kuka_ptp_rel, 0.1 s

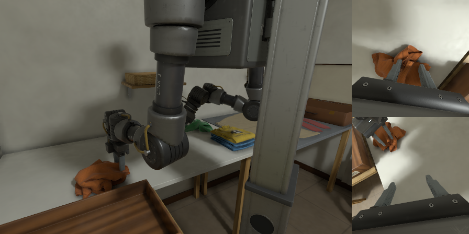R joints -11 8 -6 122 -76 -59 42, 338 -97 910, 36 47 -81, 76 -65 -3, 80. L joints 3 -2 -10 92 -13 -90 -82, 435 163 814, 8 -4 -100, -97 24 -9, 45. Torso joints 917. Base. Camera -162 570 1234, 57 -77 -29, -80 -59 0

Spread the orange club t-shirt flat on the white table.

L: PTP_REL {A1 -0.03, A2 0.00, A3 0.00, A4 0.06, A5 0.00, A6 -0.01, A7 0.01}
